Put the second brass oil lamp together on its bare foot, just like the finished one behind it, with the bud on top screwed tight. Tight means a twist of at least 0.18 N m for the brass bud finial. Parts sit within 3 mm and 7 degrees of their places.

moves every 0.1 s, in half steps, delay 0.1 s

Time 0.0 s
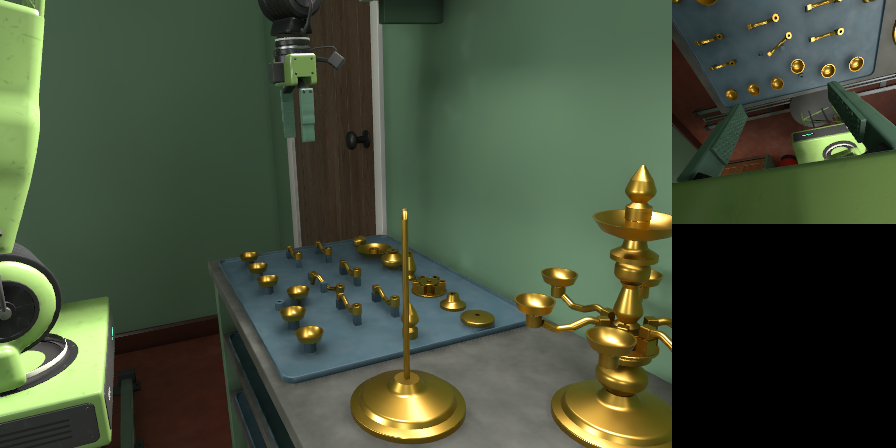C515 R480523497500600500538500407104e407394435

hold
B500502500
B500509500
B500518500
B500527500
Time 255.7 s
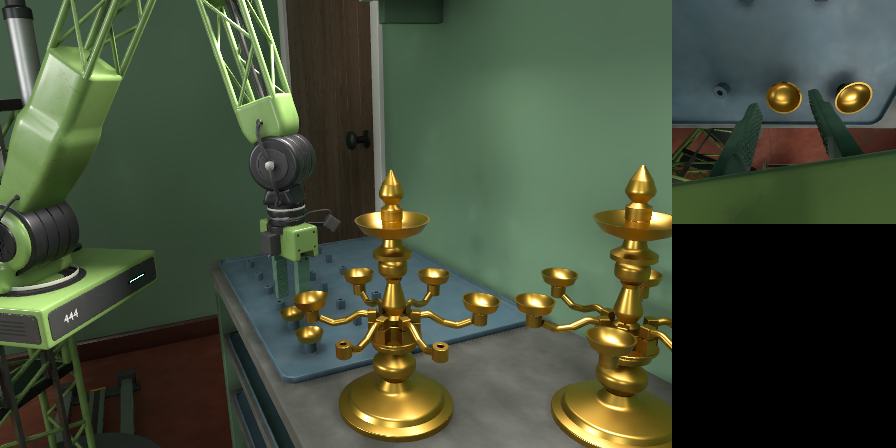C515 R476592459500600500560500420057e435421471

hold
R500510500
R500522500
R500528500
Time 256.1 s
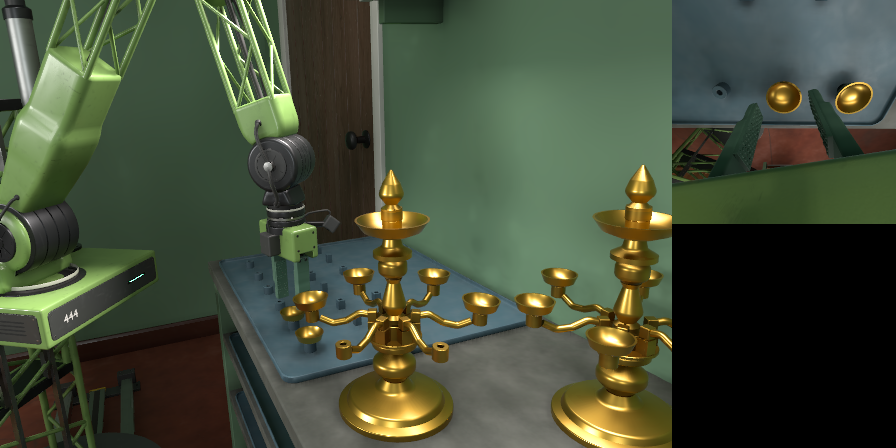C515 R475592459500600500560500420057e436421471

R500528498
R500522498
R500512500
hold
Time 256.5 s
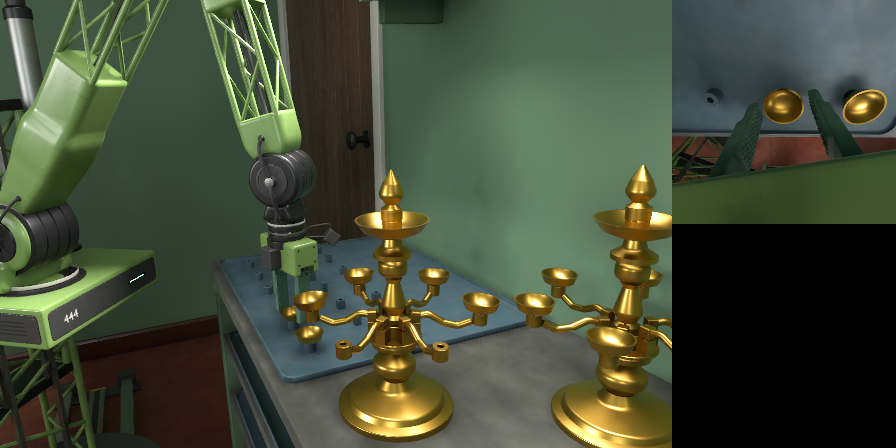C515 R475598459500600500560500420057e440425469

R500502500
R500502500500500500474
hold
hold
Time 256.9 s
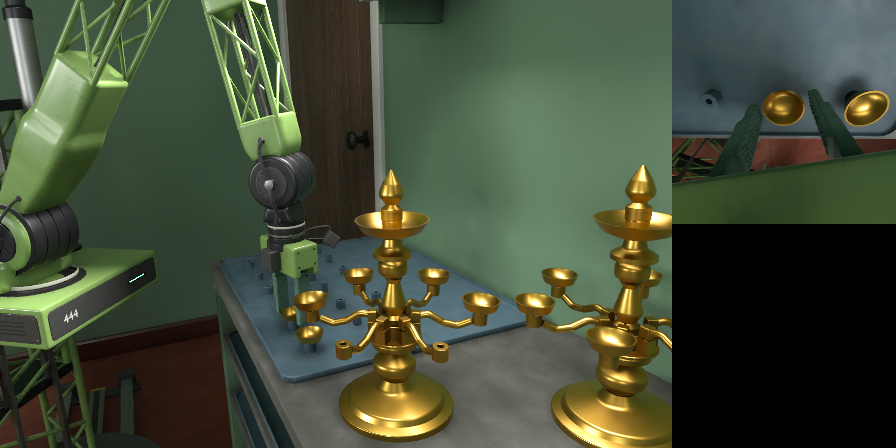C515 R475599459500600500560500420054e441426469

hold
hold
hold
hold
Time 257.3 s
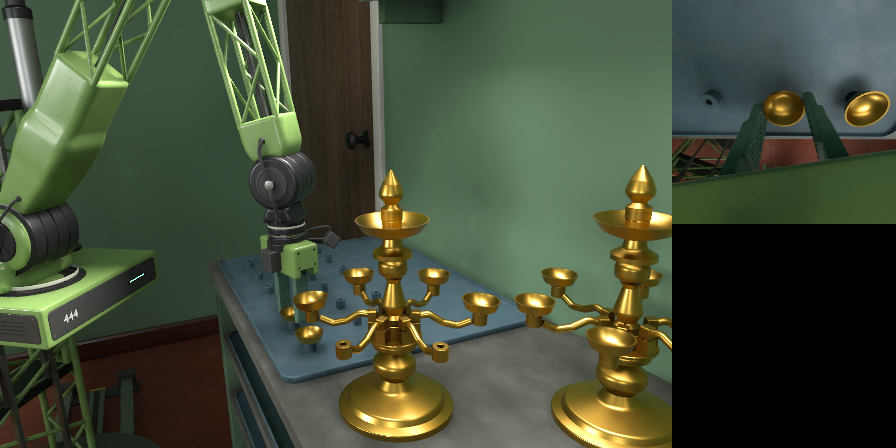C515 R475599459500600500560500420044e441426469

hold
R500486500
R500472500
R500454498
R503442495
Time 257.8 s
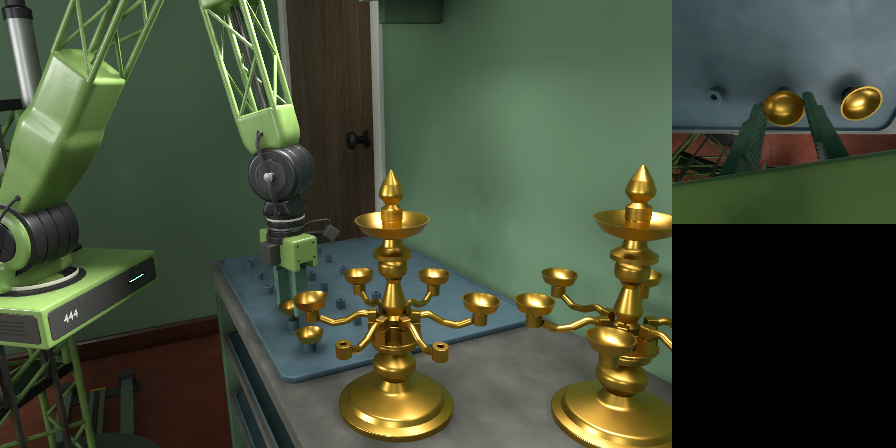C515 R475595459500600500560500420044e439424470

R508442484500502500500
R515450468
R524448449500504500500
R530438437500506500500
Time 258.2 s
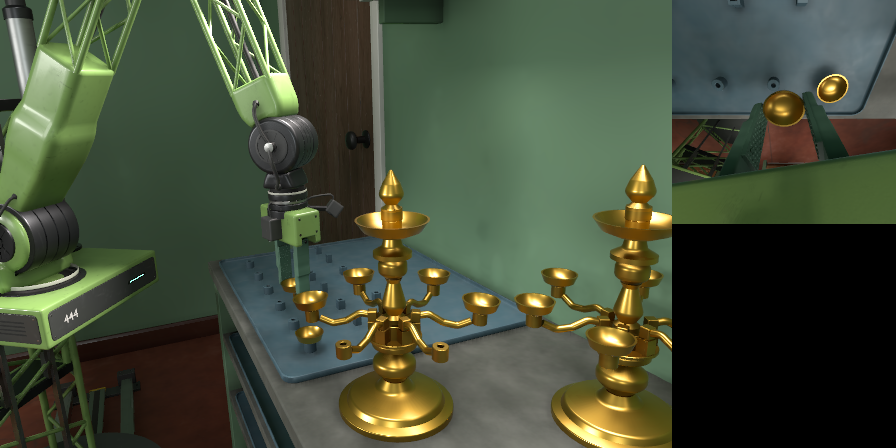C515 R478583454500600500559500420044e429417471

R534434430500506500500
R534432428498506500500
R532434430498506500500
R531438435500506500500
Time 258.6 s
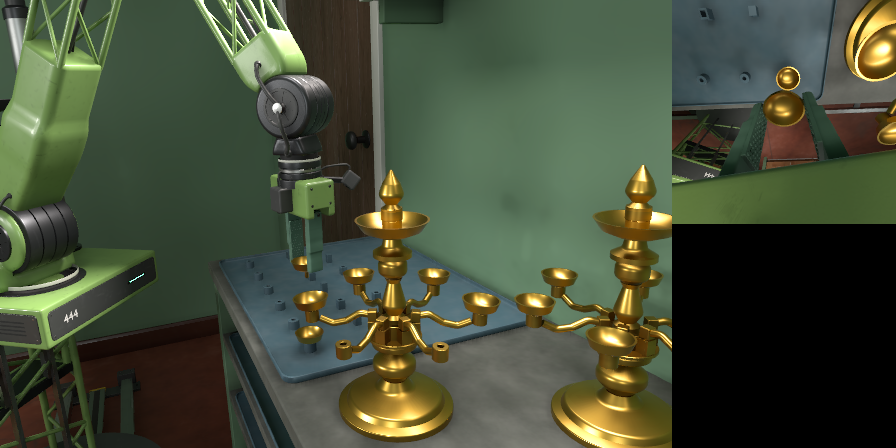C515 R485568438500600500556500417044e421413467

R527448444
R520458456500502500500
R515472469498502500500
R510484481
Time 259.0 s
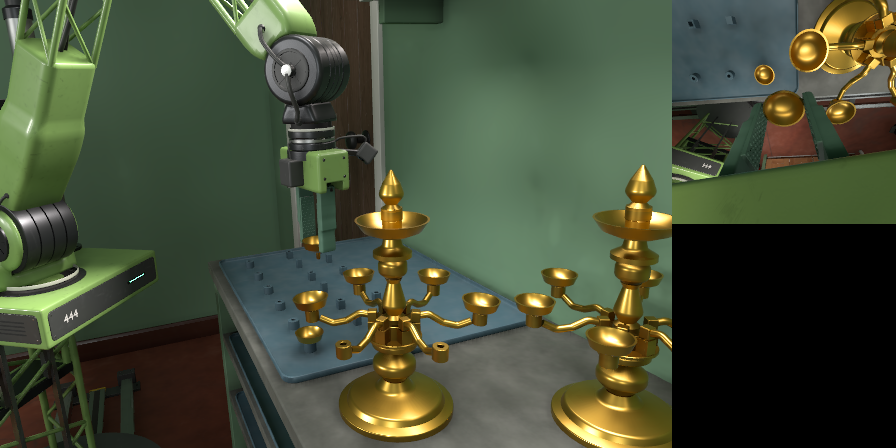C515 R490557427500600500553501415044e417412463

R504492491500502498500
R501498498
hold
hold
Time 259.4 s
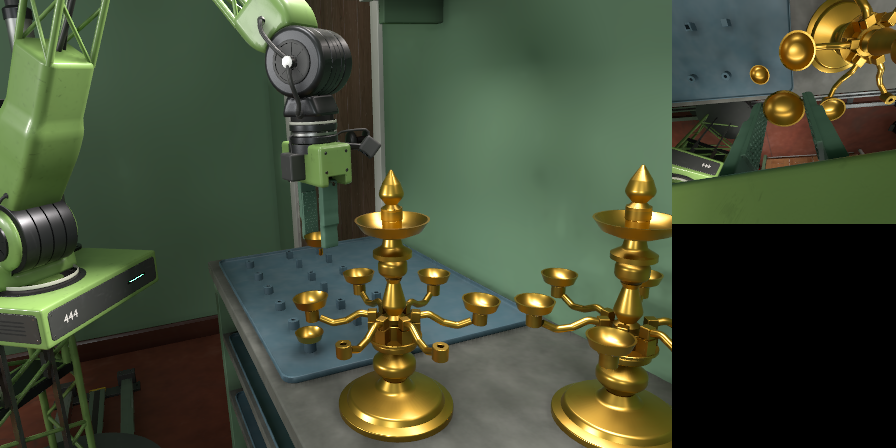C515 R491556425500600500552500415044e416412462

hold
hold
B500500496
B500500484
B500500473
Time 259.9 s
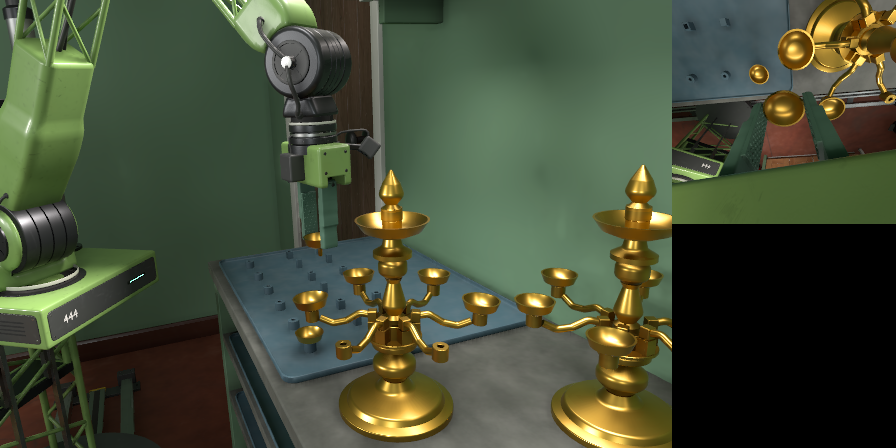C515 R490556424500600500552500414044e416412462

B500500472
B500500484
hold
hold
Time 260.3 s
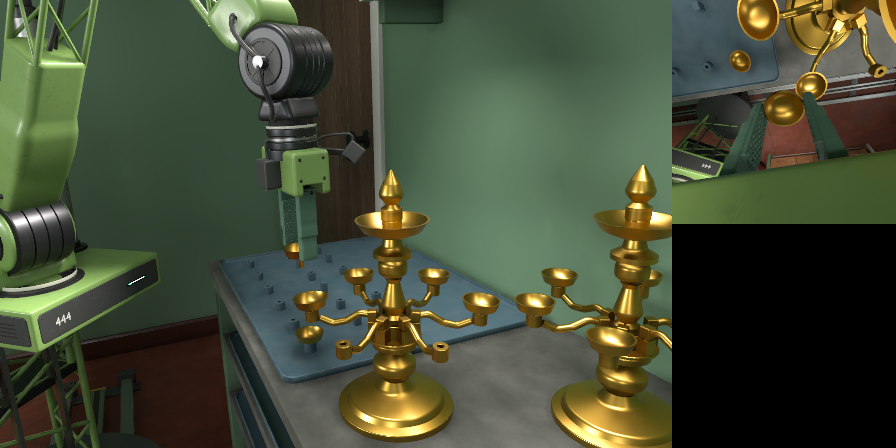C515 R485556413501600500546500411044e413412456

hold
hold
R504500491
R509502477500502500500
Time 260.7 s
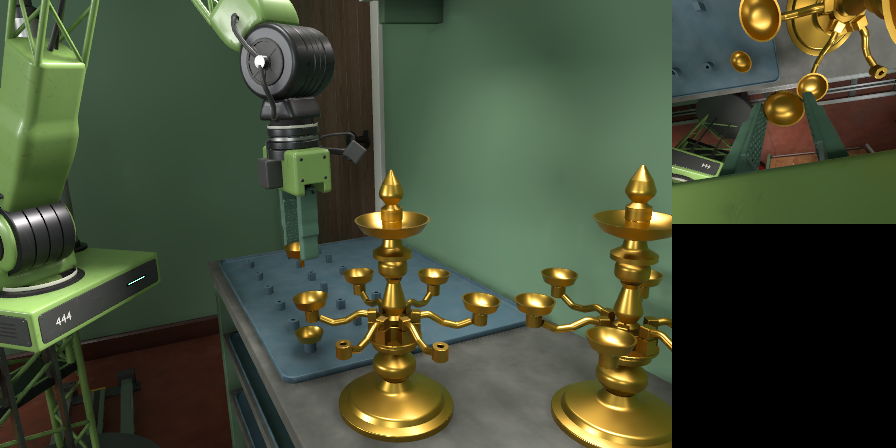C515 R485556414500600500546500411044e413412456

R516506457500504500500
R524506438500504500500
R530508422500506500500
R533508416500508500500
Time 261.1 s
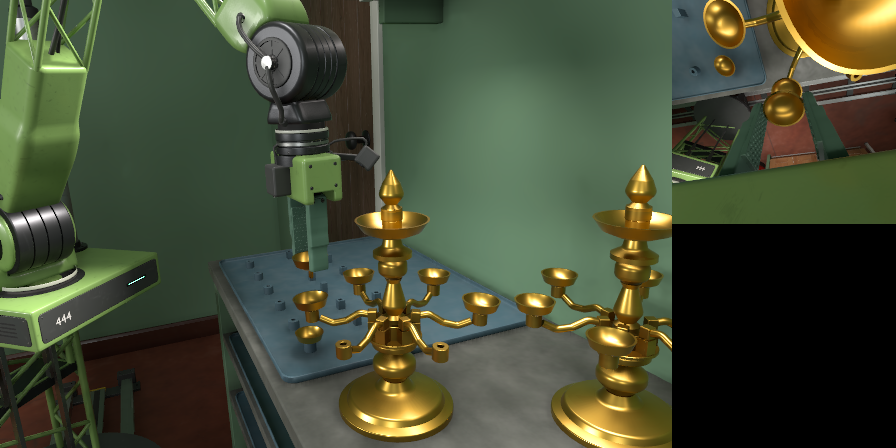C515 R489557403500600500544500410044e416415451

R533508418498506500500
R530508422498506499500
R524506438
R517508453500504500500
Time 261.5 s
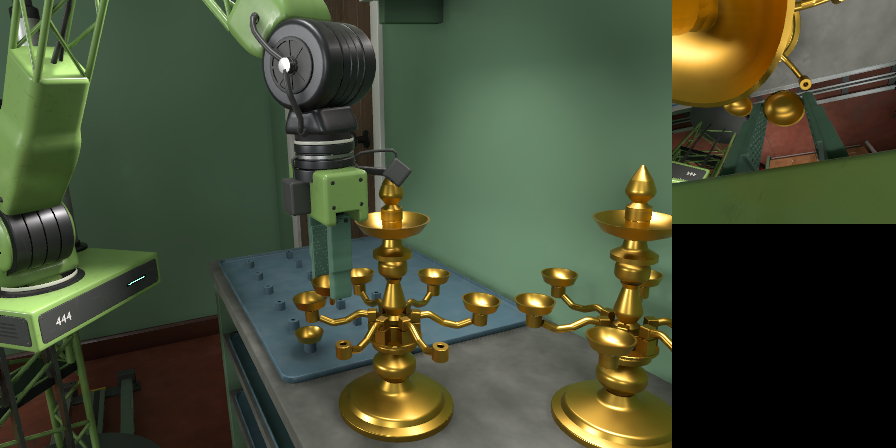C515 R496558386500600500539500408044e422423440

R514520472
R506532484
R502530493
R500520498
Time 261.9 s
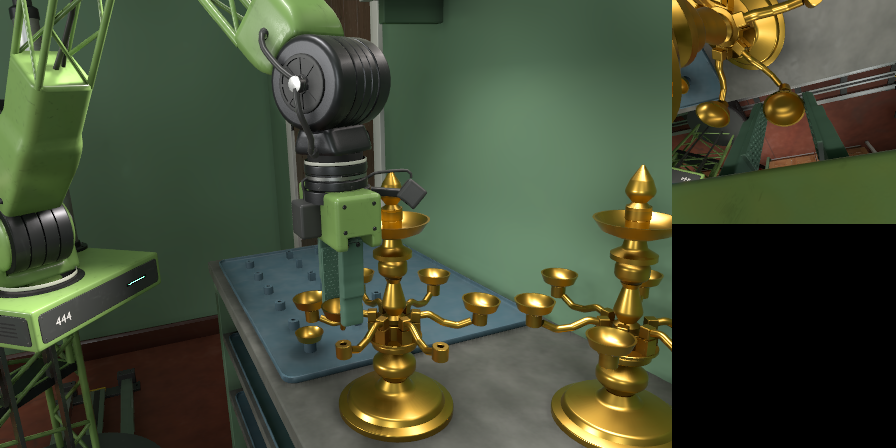C515 R498563380500600500538500408044e426427435

hold
R500502500
hold
hold
R500504500
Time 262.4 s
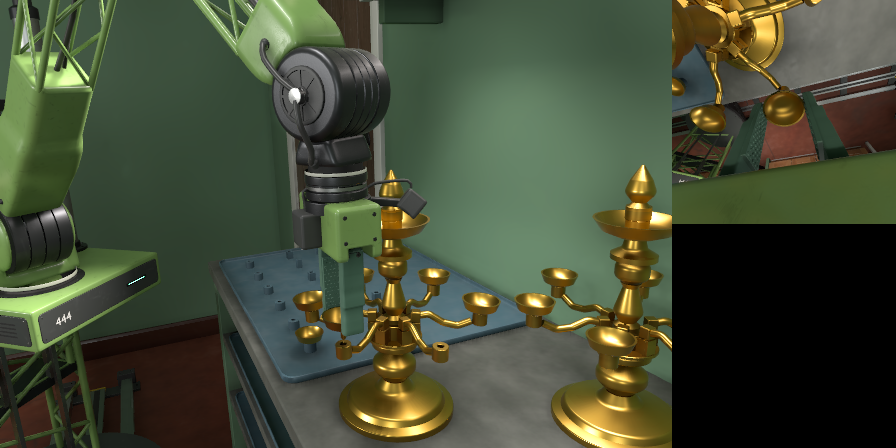C515 R498565380500600500538500408044e427428434

R500510498
R500516498
R500516500
R500516500
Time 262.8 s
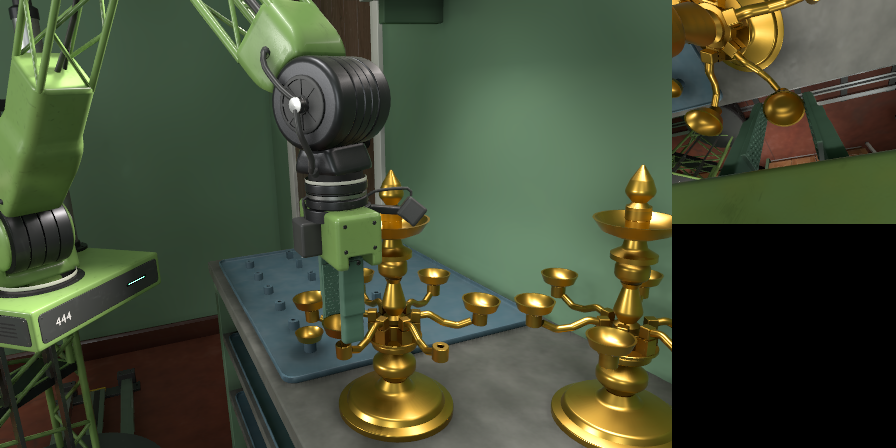C515 R498568380500600500538500408044e428429433

R500514500
hold
hold
hold
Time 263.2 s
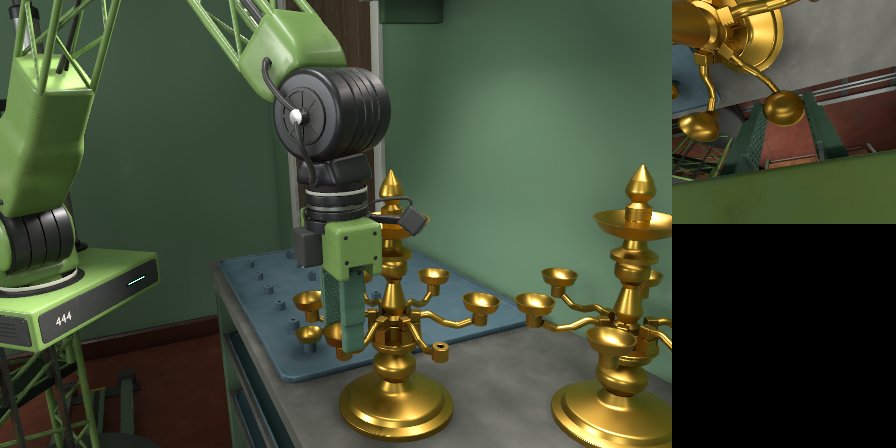C515 R498570380500600500538500408044e429430432

hold
R500502500500500500515
hold
hold
hold
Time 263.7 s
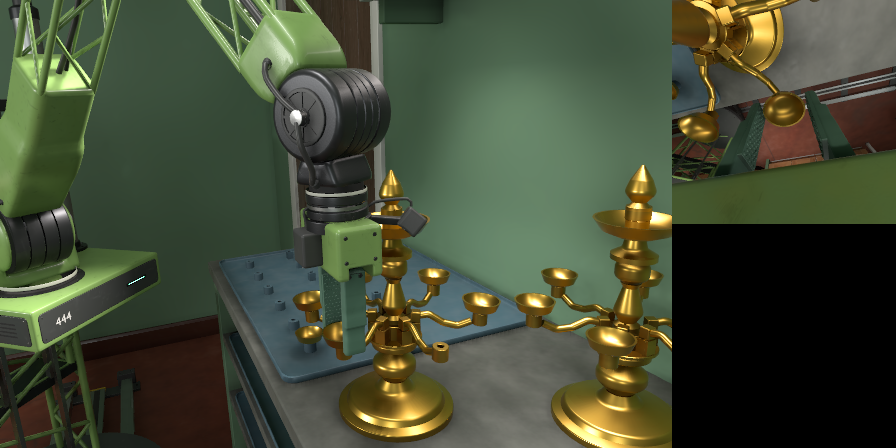C515 R498570380500600500538500408056e429430432

R500492500
R500480500
R499460502
R498436507500498498500
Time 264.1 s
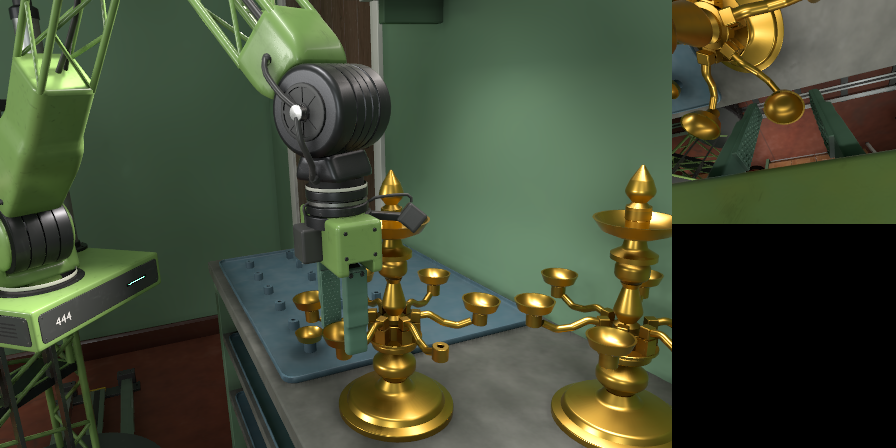C515 R498568380500600500538500408059e428430433

R497416513500494500500
R495402520500492500500
R494400526500490500500
R491396531500488500500
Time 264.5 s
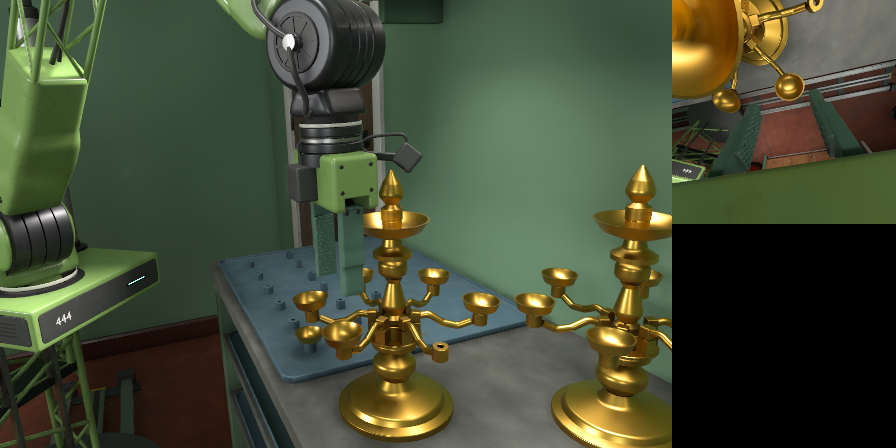C515 R498551382500600500541500409059e421422439

R491404539500486500500
R488412552500480500500
R484436568500474502500
R481472581500468502500
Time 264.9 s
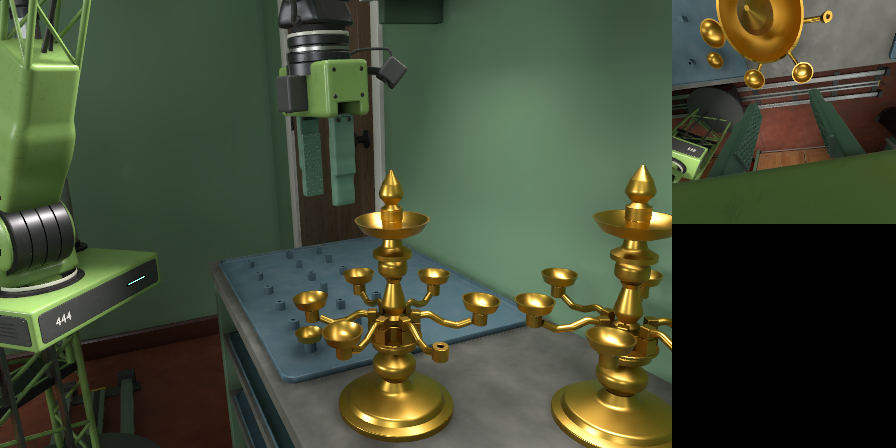C515 R495530391501600499552499414059e411413450

R479506590502466500500
R476528595502464500500
R477546592500464502500
R482560585500468502500
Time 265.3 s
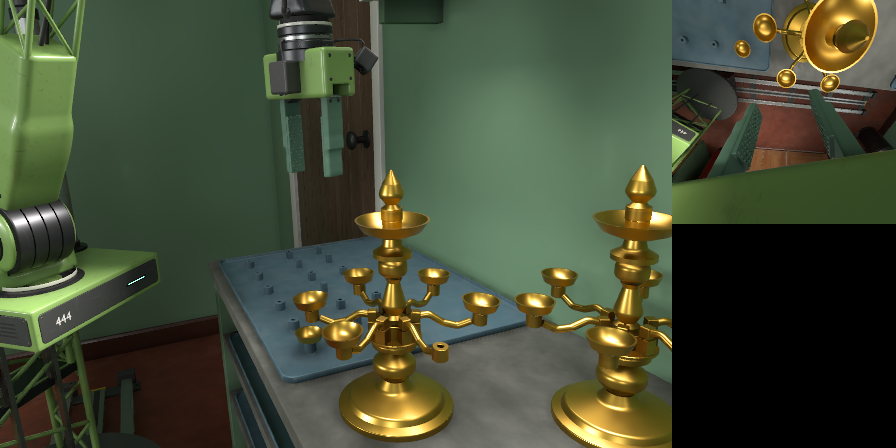C515 R491529410501600500572499430059e404407461

R483572572500474500500
R483586558500478500500
R487594548502480500500
R491598539502484500500
